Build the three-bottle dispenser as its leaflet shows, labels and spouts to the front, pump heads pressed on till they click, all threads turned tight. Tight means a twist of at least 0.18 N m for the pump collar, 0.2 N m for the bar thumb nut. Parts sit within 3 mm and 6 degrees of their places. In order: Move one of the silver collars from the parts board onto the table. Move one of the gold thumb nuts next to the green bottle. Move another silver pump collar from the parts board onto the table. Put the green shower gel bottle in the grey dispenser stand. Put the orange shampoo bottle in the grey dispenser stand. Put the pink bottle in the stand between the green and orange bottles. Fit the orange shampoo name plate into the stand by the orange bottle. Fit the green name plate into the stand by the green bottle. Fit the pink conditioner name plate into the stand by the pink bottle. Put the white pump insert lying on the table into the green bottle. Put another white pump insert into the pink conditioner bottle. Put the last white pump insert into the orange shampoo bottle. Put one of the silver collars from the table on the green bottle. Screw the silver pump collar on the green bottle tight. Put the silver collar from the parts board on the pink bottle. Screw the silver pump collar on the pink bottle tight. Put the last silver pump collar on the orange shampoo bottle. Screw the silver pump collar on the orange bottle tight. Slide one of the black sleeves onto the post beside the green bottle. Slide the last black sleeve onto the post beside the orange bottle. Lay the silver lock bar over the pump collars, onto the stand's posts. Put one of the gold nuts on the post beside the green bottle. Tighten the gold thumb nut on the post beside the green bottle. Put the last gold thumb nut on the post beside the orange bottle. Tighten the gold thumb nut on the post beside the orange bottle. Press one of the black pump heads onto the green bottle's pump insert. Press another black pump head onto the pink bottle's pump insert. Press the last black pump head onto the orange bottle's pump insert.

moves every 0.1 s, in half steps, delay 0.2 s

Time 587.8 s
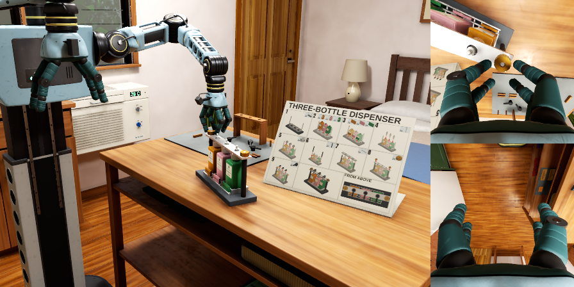C518 R427542451500600500574500567112t519434631i519566631m481566631r481434631e352501465 L502596586500600500427500569034t518525631i519475631m481478630r481522630e462512646

L474494507500366500500
L475498504500360500500r500501500
L475498499500358500500
L477498494500358500500
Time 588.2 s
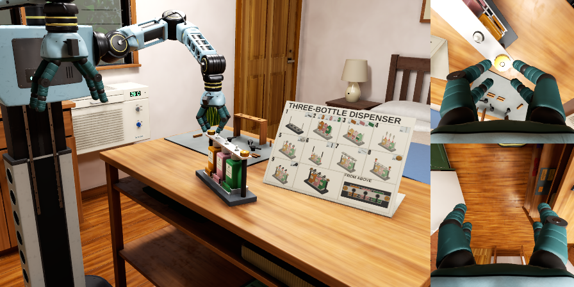C518 R427542451500600500574500567112t519434631i519566631m481566631r481434631e352501465 L499595587500600500402500522033t518524631i519475631m481476631r481524631e460509646

L477498490499358498500
L479498486499358498500
L481498485500358500500
L485498481498358501500
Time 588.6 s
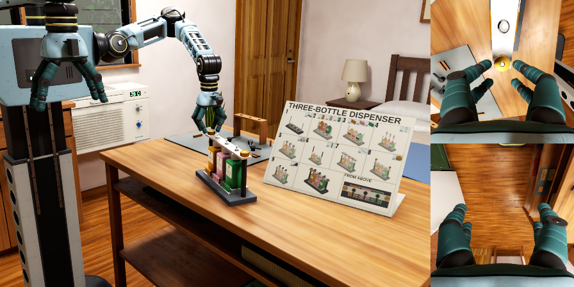C518 R427542451500600500574500567112t519434631i519566631m481566631r481434631e352501465 L496595587500600500415500447033t518524631i519475631m481476631r481524631e460506646

L489498479498356501500
L493500479497356499500
L498500479499358498500
L503502480500358500500
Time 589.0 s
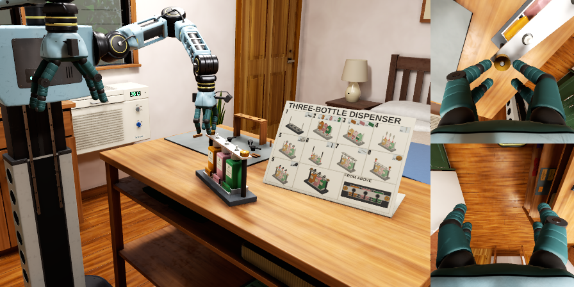C518 R426542451500600500574500567112t519434631i519566631m481566631r481434631e352501465 L494595584500600500478500403033t518524631i519475631m481476631r481524631e461507645

L506502481500364500500
L504502487500400500500
hold
L499500498
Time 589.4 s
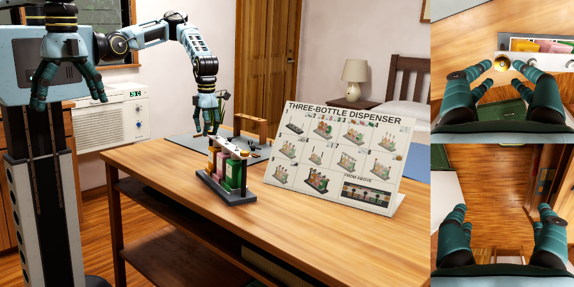C518 R427542451500600500574500567112t519434631i519566631m481566631r481434631e352501465 L494595581500600500553500415033t518524631i519475631m481476631r481524631e463510644

hold
hold
hold
Lt500494500i500506500m500505500r500495500
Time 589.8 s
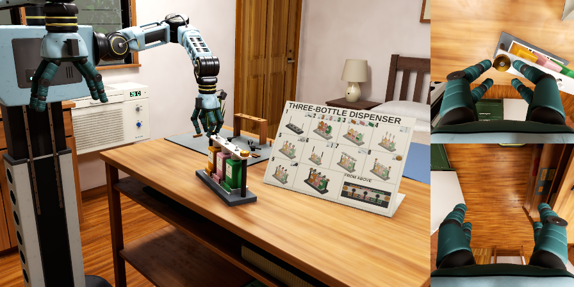C518 R427542451500600500574500567112t519434631i519566631m481566631r481434631e352501465 L495596580500600500572500430033t518524631i519475631m481476631r481524631e464512644

Lt500488500i500512500m500511500r500489500
Lm500511500r500489500
Lt500494498i500511496m500510497r500490497
Lt500484491i500527486m500523488r500477488
Lt500474484i500540473m500533477r500467477
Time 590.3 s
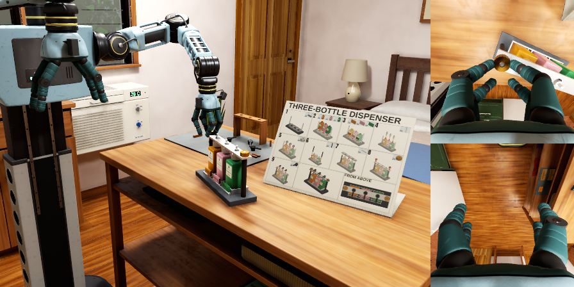C518 R427542451500600500574500567112t519434631i519566631m481566631r481434631e352501465 L495596579500600500572500430021t518518632i519481632m481484631r481517631e464512644

Lt500473485m500528480
Lt500473485i500540473r500475482
hold
Li500540472
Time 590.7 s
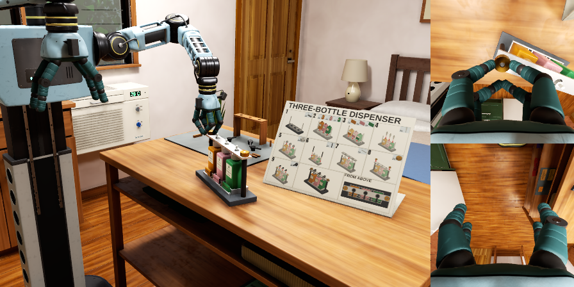C518 R427542451500600500574500567112t519434631i519566631m481566631r481434631e352501465 L495596580500600500572500430018t518517630i519483631m481495625r481505626e464512644

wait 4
L496494500
hold
hold
L494494501499510498500
L492494502499522498500
L490494503499530498500
L490494503500534500500
L491494505500536500500
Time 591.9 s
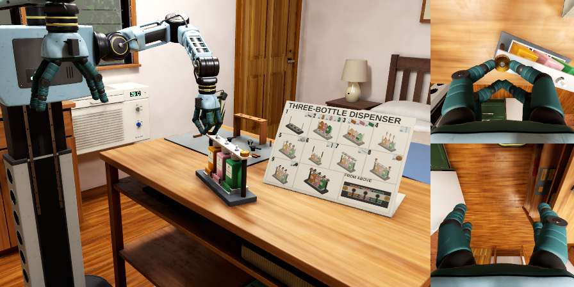C518 R427542451500600500574500567112t519434631i519566631m481566631r481434631e352501465 L495596580500600500567500426018t518517630i519483631m481495625r481505626e464512644

L491494505500538500500
L491494505499538498500
L491494505499538498500
L491494505499538498500
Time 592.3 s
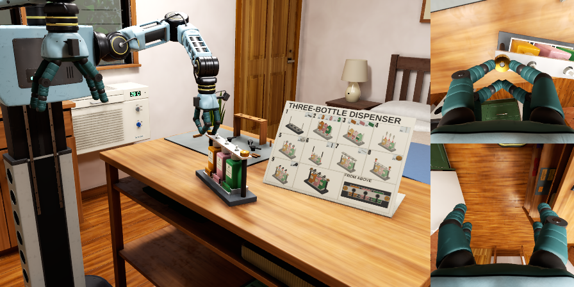C518 R427542451500600500574500567112t519434631i519566631m481566631r481434631e352501465 L494596580500600500551500414018t518517630i519483631m481495625r481505626e463510644

L491494505500538500500
L494494505502538499500
L494494505502536499500
L494496505499536498500
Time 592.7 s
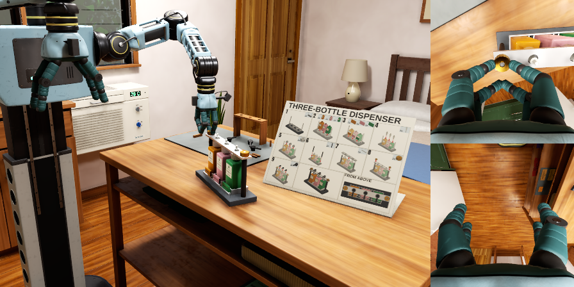C518 R427542451500600500574500567112t519434631i519566631m481566631r481434631e352501465 L494596581500600499535499406018t519517630i519483631m481495625r481505626e462509644

L494496505499538498500
L494494505499538498500
L496494505499538498500
L496494505500538500500
